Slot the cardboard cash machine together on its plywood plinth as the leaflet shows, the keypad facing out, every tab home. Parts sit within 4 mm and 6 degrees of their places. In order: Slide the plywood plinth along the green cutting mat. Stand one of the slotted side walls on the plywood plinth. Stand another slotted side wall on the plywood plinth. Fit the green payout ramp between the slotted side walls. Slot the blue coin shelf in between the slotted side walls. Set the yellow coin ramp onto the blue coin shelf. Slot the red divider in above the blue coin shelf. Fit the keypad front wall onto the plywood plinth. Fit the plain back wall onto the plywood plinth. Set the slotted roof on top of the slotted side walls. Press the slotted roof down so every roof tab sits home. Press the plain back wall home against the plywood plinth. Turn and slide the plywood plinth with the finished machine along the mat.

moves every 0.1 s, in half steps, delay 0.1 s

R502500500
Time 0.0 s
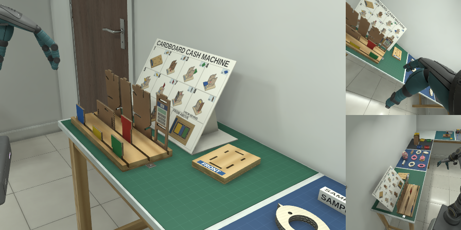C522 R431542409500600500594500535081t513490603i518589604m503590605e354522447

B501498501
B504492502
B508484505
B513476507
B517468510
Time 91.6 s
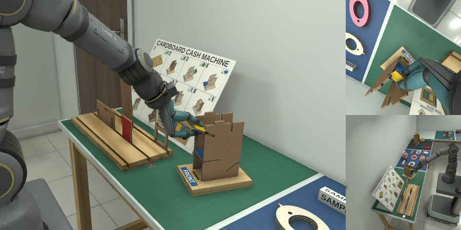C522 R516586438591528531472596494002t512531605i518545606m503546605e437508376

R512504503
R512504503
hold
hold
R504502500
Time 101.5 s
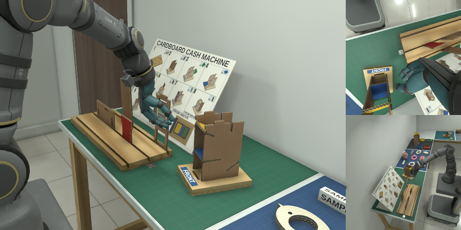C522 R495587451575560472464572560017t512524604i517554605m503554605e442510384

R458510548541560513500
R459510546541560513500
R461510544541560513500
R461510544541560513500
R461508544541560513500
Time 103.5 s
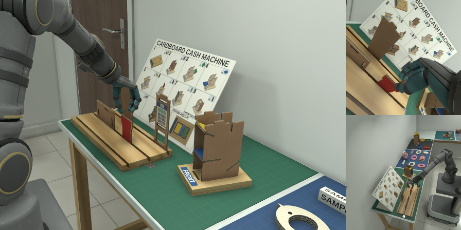C522 R466594485500600500581500559017t512524604i517554605m503554605e437514396

R502502498
hold
hold
R502508498
R502516498
R502524498
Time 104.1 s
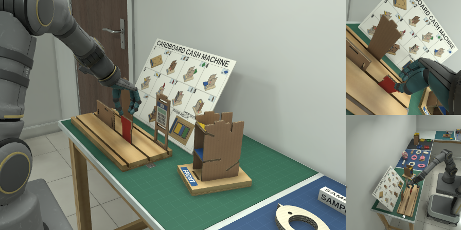C522 R466595485500600501581500558017t512524604i517554605m503554605e438514397

R502530498
R502532498
R502532500
R502526500
R500518500t500503500i500497500m500497500
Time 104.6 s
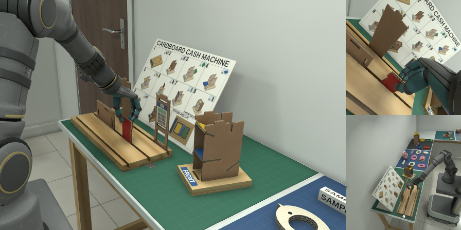C522 R466602485500600501581500558017t512524604i517554605m503554605e438516400

Rt500505500i500495500m500495500
R502502498t500505500m500494500
R502500498t500505500i500495500m500494500
Rt500504500i500495500m500494500
Rt500504500i500495500m500494500
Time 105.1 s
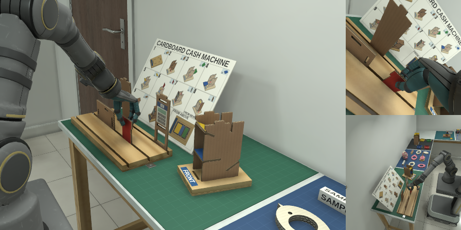C522 R466603485500600501581500558006t513530604i517549605m503547606e438516400

Ri500494500m500499500
Rt500503499i500498499m501498499
Rt501507497i500497498m501497498
Rt501509497i500495497
Ri500496497
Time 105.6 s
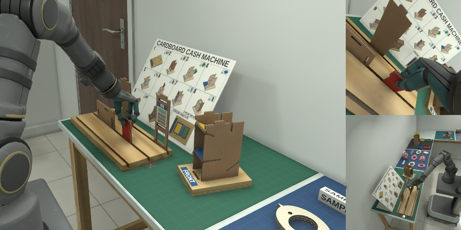C522 R466603485500600501581500558002t513530604i517545606m504545606e438516400

Rt501510497i500494497m500495498
R502496498i500494498
R502482498
R505466494
R518446480502500502500
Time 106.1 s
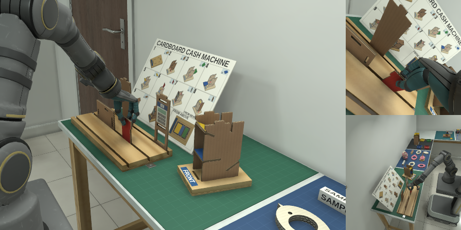C522 R466602485500600501581500558001t513531604i518545605m503545606e438516399

R536434462502500502500
R561422438504502502500
R579416424504506502500
R591406420504508502500
R595398422504512500500
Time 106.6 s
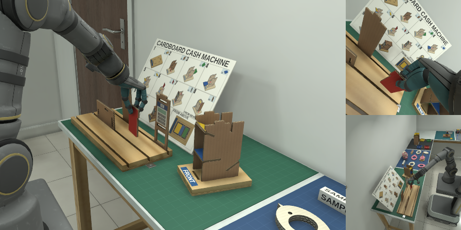C522 R476587475499600503582499557001t513531604i518545605m503545606e437510385

R595390428502514500500
R594390432500516498500
R602396433498516498500
R612408434498518498500
R624428435498520496500
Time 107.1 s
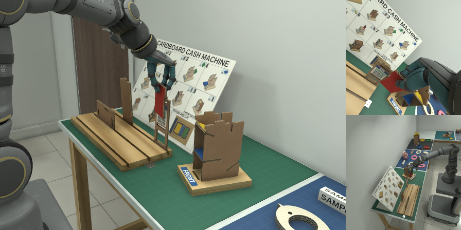C522 R496565460500600504588498548001t513531604i518545605m503545606e435508377

R632448438498520496500
R629472444496518496500
R622486451496518496500
R605498459498516496500
R586506467498512496500
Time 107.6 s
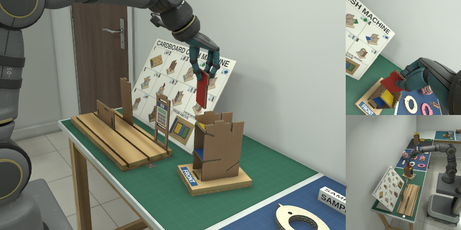C522 R523556448502600502593497536001t513531604i518545605m503545606e443510381

R559518476498508498500
R534524488498506498500
R515520496
R506512499
hold
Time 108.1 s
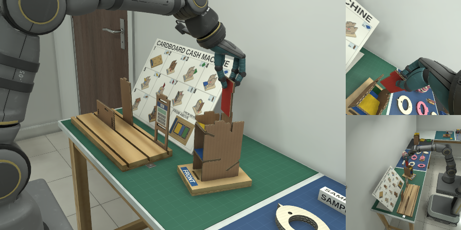C522 R533560445504600501595496530001t513531604i518545605m503545606e447511383

hold
hold
R502502502498494502500
R502504504495490506500
R502504504493490505500
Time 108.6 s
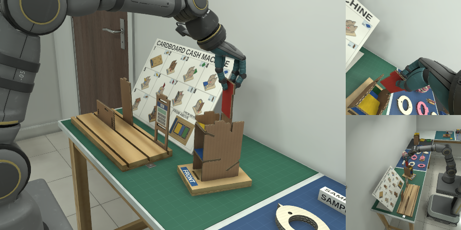C522 R533561445503600500595497532001t513531604i518545605m503545606e447512384

R502504502
hold
R502504500
R502508498
R502512498
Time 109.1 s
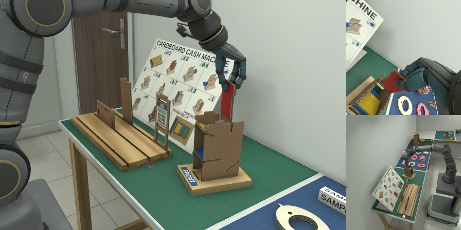C522 R533562445502600498594499535001t513531604i518545605m503545606e448512384

R500522498
R500532500
R500540500
R502542500
R502540498
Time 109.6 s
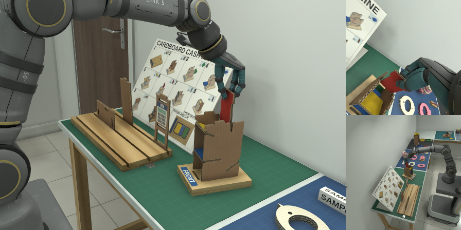C522 R533568445502600498594499535001t513531604i518545605m503545606e449512385

R500540498
R500540500t502510497i499494498
R500540500
R502532500
R502522498
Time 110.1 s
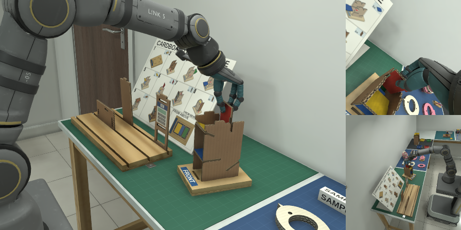C522 R533577445502600498594499535001t514531604i518545606m503544606e450513386

R500514498
R500510498
R500508500
R502508500
hold
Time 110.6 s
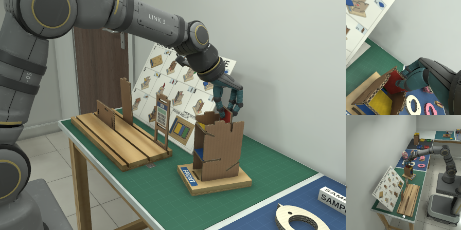C522 R533579445502600498594499535001t514531604i518545606m503544606e450513386

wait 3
Rt501514495i499491496m500494497
Rt502520492i499487494m500492496
R500504498502496496500
R500506496505494492500
R500512496t501520492
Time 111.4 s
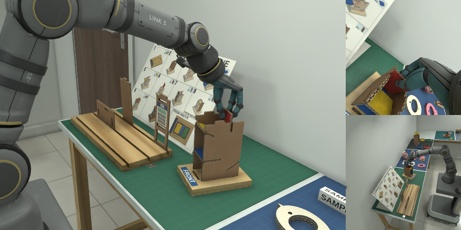C522 R533580445503600499593498536000t514531605i521544605m502544605e449513385

R500518496
R500524498i495487494
R500526498
R500524498
R500518498
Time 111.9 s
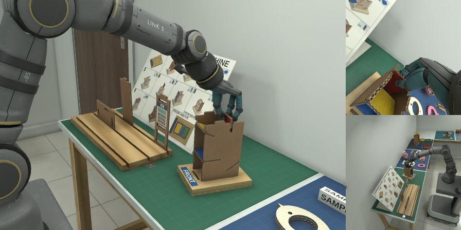C522 R533583445505600500593495537000t514531605i521544605m502543605e449513386

R500512500
hold
R500504500
hold
Ri495486493m502492496
hold
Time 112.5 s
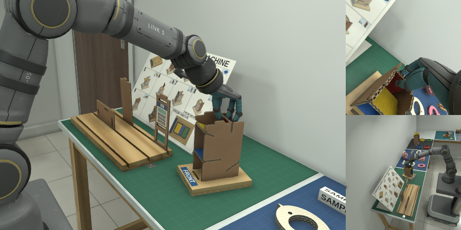C522 R533584445505600500593495537000t515531605i521544605m503543605e450513386

R502502500
R502500500t500516494i494489494m500495497
Rt499506498i497496498m500498499
Rt499500500i501501500m500501500
Rt500499500i503501500m500501500
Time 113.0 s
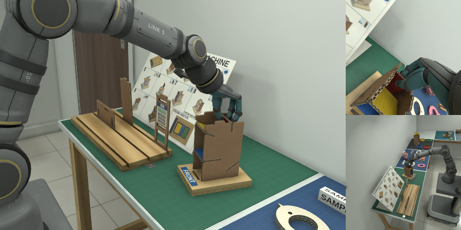C522 R533584445505600500593495537002t514530605i521545605m504544606e450513386

Rt500498500i502502500m500502500
Rt500498500i501502500m499503500
Rt500495500i500507500m500508500
Rt499494500i499508500m500509500
Rt499496499i497507500
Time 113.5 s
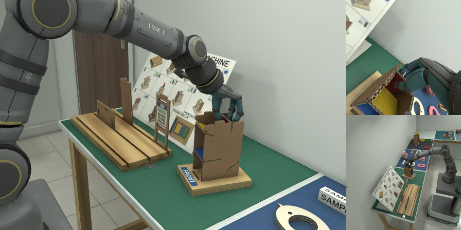C522 R533585445505600500593495537013t514525605i522551605m503551605e450513386

Rt499499499i496503500
Rm500501500
Rt499501500i498500500
R500496498
R500482498
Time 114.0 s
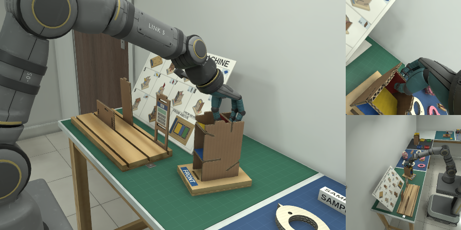C522 R533584445505600500593495537017t513524604i518554605m503554606e450513386

R500464500
R498440502
R493426507500496500500
R469428529500492504500
R440442554499488506500
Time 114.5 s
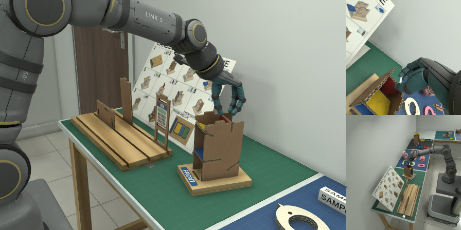C522 R532573446505600500592495539017t513524604i518554605m503554606e448512384

R413468577497484508500
R398486587497482508500
R393500591497482508500
R395504591497482508500
R404506586497484506500
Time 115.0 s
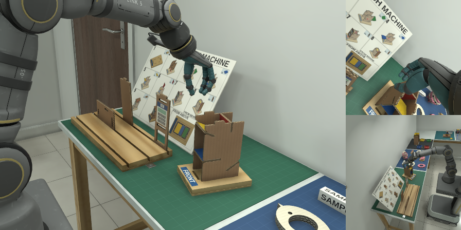C522 R511569464500600499587501550017t513524604i518554605m503554606e444511386

R413506577497486506500
R426504564499488506500
R438508553499490506500
R458514538500492504500
R473520523
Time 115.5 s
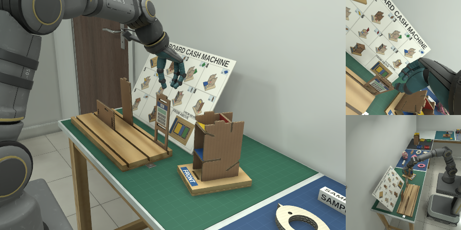C522 R495571477496600497582505557017t513524604i518554605m503554606e443513391

R487516511
R496508504
hold
R502500498
hold
R502502498
R502508498500498500500
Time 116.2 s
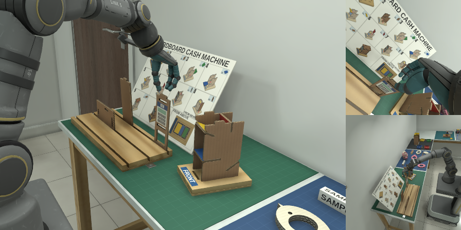C522 R494573479496600497582505558017t513524604i518554605m503554606e443513392

R500516498
R500520496
R500522498
R500522498
R500524498
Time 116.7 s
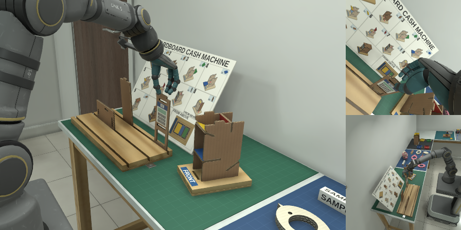C522 R493577478496600497581505558017t513524604i518554605m503554606e443513393

R500520498
R502516498
hold
R502504498
hold
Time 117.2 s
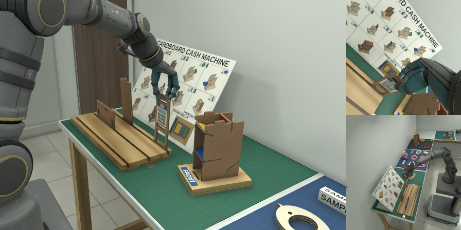C522 R493580478496600497581505558017t513524604i518554605m503554606e443514393

Rt500502500i500498500m500497500
Rt500505500i500496500m500494500
Ri500496500
Rt500504500i500495500m500494500
Rt500504500i500495500m500494500
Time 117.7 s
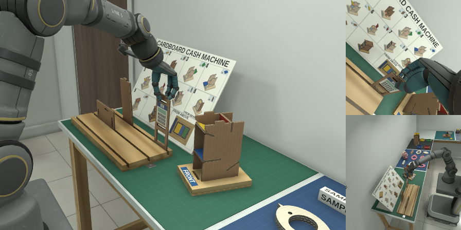C522 R493581478496600497581505558009t513528604i518550605m503549606e443514393

Rt500504500i500495500m500494500
Rt500504500i500495500m500495499
Rt500499500i500495500m500499499
Rt500504498i499499499m500498498
Rm500498499
